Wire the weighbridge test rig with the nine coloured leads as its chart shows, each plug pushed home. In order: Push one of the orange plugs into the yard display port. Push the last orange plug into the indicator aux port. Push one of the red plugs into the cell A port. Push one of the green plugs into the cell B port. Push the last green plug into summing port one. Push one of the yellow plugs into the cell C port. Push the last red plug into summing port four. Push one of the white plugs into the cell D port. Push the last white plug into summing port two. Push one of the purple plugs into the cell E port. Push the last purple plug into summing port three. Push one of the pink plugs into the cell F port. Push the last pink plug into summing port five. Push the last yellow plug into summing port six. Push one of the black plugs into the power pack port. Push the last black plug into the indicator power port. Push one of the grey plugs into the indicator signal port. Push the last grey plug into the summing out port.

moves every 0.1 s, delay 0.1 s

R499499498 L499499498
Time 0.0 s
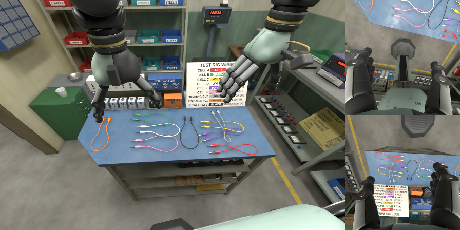C546 R553555329500600500402500482126t500425645i523574647m500574647r477574647e603483271 L472560316499600500598501519126t500576645i523426647m500426647r477426647e413481266

Li500498499r500498499
Li500490495r500490495
Li500486493r500486493
Li500480489r500480489
Li500485491r500485491
Li500487491r500487491
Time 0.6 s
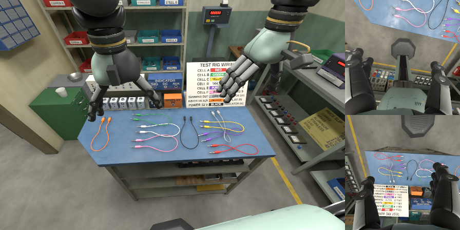C546 R553555329500600500402500482126t500425645i523574647m500574647r477574647e603483271 L472560316499600500598501519126t500576645i523409638m500426647r477409638e413481265

Li500491493r500491493
hold
Li500497497r500497497
Ri500503499r500503499
Ri500511495r500511495 Li500499499
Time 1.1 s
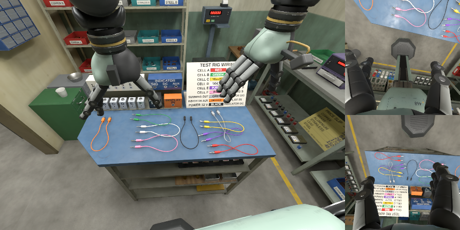C546 R553555329500600500402500482126t500425645i523574647m500574647r477574647e603483271 L472560316499600500598501519126t500576645i523399630m500426647r477399630e413481265

Ri500517491r500517491 Li500497497r500497497
Ri500521487r500521487
Ri500517489r500517489 Li500497497
Ri500511492r500511492 Li500497497
Ri500507494r500507494
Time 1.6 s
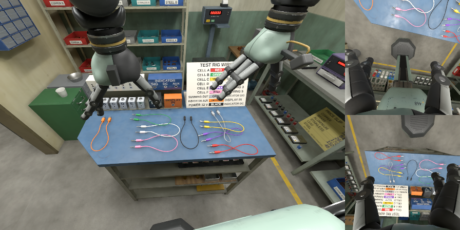C546 R553555329500600500402500482126t500424645i523597634m500574647r477597634e603483271 L472560316499600500598501519126t500576645i523400631m500426647r477400631e413481265

hold
hold
R500499499
R502499500501501500500
R505498500i500501500r500501500
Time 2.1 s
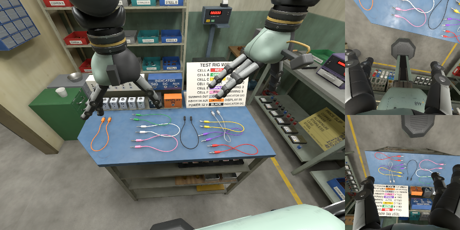C546 R553555329500600501402500482126t500424645i523602629m500574647r477602629e603483271 L472560316499600500598501519126t500576645i523400631m500426647r477400631e413481265

R509498500502502501500 L500500499
R513498502502504502500e508503492
R517498502502505502500e509503490
R520498503503506502500e511505489
R524499503504506502500e514507487
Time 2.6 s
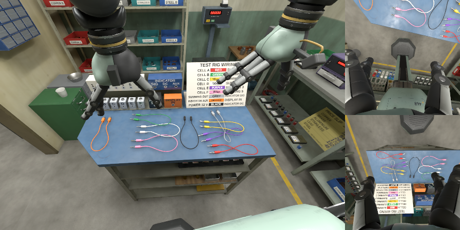C546 R560554330498600504401498489126t500424645i523603629m500574647r477603629e607484267 L472560316499600500598501519126t500576645i523400631m500426647r477400631e413481266

R527499503504507503500e516509485
R529500502504508504500e518511484
R531503501504508504500e519514483
R532505501504508504500e520517483
R532508500504508505500e521519483
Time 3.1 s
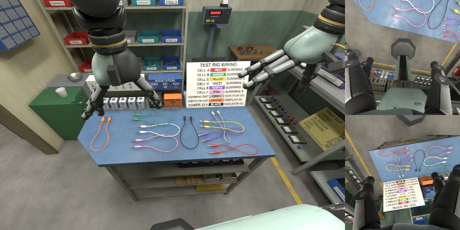C546 R576555333491599512400491502126t500424645i523603629m500574647r477603629e617490258 L472560316499600500598501519126t500576645i523400631m500426647r477400631e413481266

R532511499504508505500e522522483
R530515499504508505500e521525485
R527519499503507506500e521528487
R524523499502506507500e520530490
R520527500502505507500e520533492
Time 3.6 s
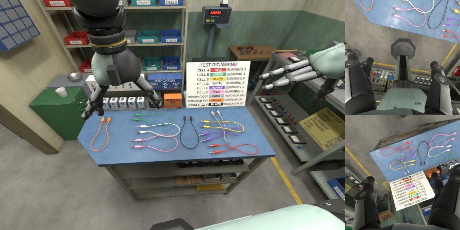C546 R593563333482596520404478515126t500424645i523603629m500574647r477603629e629504249 L472560316499600500598501519126t500576645i523400631m500426647r477399631e413481266

R515530500501504507500e518534495
R509532501501503506500e516536500
R503533503501502506500e514537505
R497534504500500506500e513537507
R491535505500498505500e510536512
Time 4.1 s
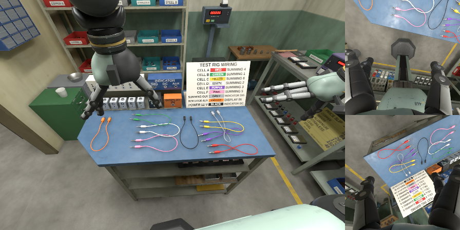C546 R599581335470593523409465520126t500424645i523603629m500574647r477603629e639524247 L471560317499600500598501519126t500576645i523400631m500426647r477399631e413481266

R485535507500497504500e508537517
R480533508500496504500e505533519
R476531508500494503500e502528522
R472529508500493501500e500527527
R470526509500492500500e498523530
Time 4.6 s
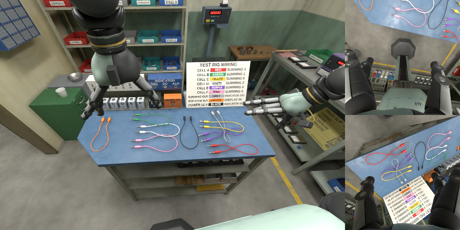C546 R589600339461590520410458513126t500424645i523603629m500574647r477603629e642542255 L471560316499600500598501519126t500576645i523400631m500426647r477399631e413481266

R470523509501491499500e495517530
R470521508501491497500
R472517507502491496500 L499499498
R473515506502491495500e491506529 Le502500501
R476513506502491494500e490500528
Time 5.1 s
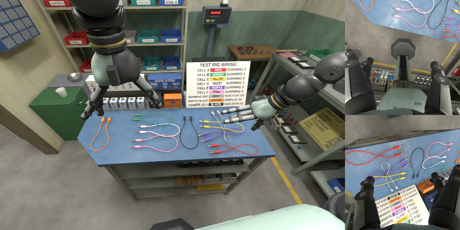C546 R574613344462591514407462497126t500424645i523603629m500574647r477603629e640552271 L471560316499600500598501519126t500576645i523399631m500426647r477399631e413481265

R476511507503490493500e488497530
R480509507503491492500e488493527
R485508505503492492500e489492523
R489505505503492492500e489490521
R492504504503493492500e489490519
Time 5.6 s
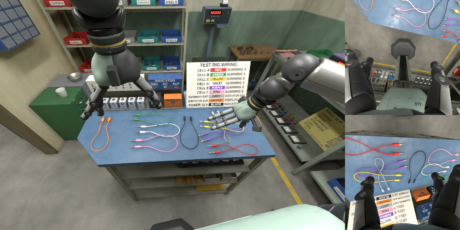C546 R564619348472595513405475480126t500424645i523603629m500574647r477603629e634550285 L471560316499600500598501519126t500576645i523399631m500426647r477399631e413481265

R495501505504494492500e488488517
R496501505504495492500e491488514
R498500505503495493500e490488513
R500499504503496493500e491489511
R501499504503497494500e492490509
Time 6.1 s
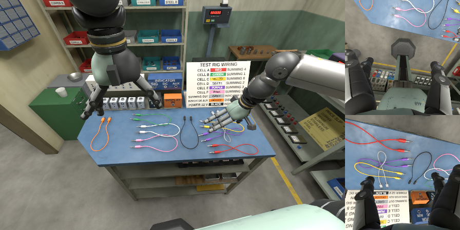C546 R563620352485597516406490469126t500424645i523603629m500574647r477603629e629543293 L472560316499600500598501519126t500576645i523399631m500426647r477399631e413481265

R501499503502497495500e493491508
R501498502502498496500
R501498501502499496500
Re497495503
hold
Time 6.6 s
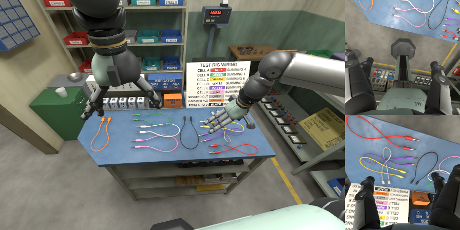C546 R564620354492598519406500465126t500424645i523603629m500574647r477603629e626540296 L472561316499600500598501519126t500576645i523399631m500426647r477399631e413481265

R500499499
hold
hold
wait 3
R498498498
R498497497
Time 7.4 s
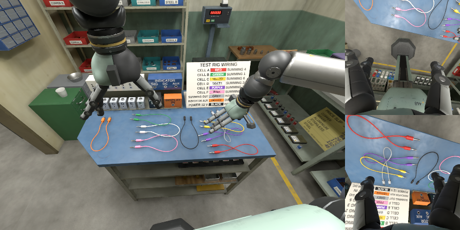C546 R564620354492598519406500465126t500424645i523603629m500574647r477603629e626538296 L472560316499600500598501519126t500576645i523399631m500426647r477399631e413481265

hold
hold
hold
Rt500503500m500497500 L486510499501485500500t500497500i500498498m500503500r500499499
Rt500506500m500494500 L471521501503469499500t500494500m500506500
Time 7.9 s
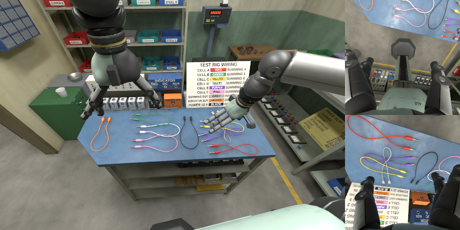C546 R564619354492598519406500465126t500425645i523603629m500574647r477603629e626538296 L471561316499600500598501522126t500575645i523399631m500426647r477399630e413481265

Rt500509500m500491500 L460528502503459499500t500491500m500509500e466516498
Rt500510500m500490500 L455532501503453498500t500490500i500498498m500510500r500498498e467514493
Rt500510500m500490500 L453534501504449498500t500490500m500511500e463520494
Rt500508500m500490500 L452536501504446497500t500492500m500511500e461527496
Rt500507499m500489499 L451537502504445496500t500493500m500511500e461531494
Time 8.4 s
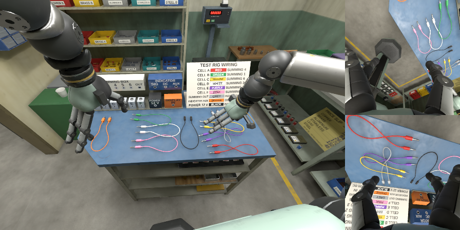C546 R564619354492598519406500465104t500438646i523603629m500560647r477603629e626538297 L449578318500600506548495588104t500562646i523400631m500441647r477400632e395490264

Rt500506499m500489499 L451537502504445496500t500494500m500511500e463532491
Rt500506500m500489500 L450537502504445495500t500494499m500511498e466533489
Rt500507500m500489496 L450537502504445494500t500493499m500511494e466534486
Rt500508500m500489491 L451537502504446493500t500492499m500511490
Rt500509500m500489487 L451537502504446492500t500491500m500511487
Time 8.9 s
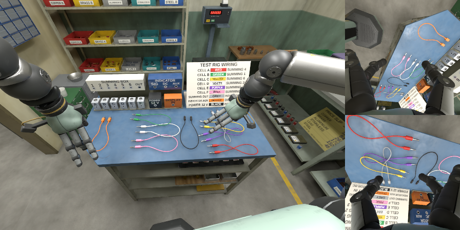C546 R564619354492598519406500465078t500446645i523603629m500542644r477603629e626538296 L422599320500599513447489584077t500553645i523400631m500459643r477400632e374508258

Rt500509497m500490488 L453535502504448492500t500491497m500510489
Rt500509494m500490493 L455533502504450492500t500491494m500510494
Rt500509491m500490497 L462528501503458493500t500491490m500510497
Rt500509488m500491499 L468523501502465493500t500491488m500506499
Rt500510488 L482513500502480496500t500490489m500506500
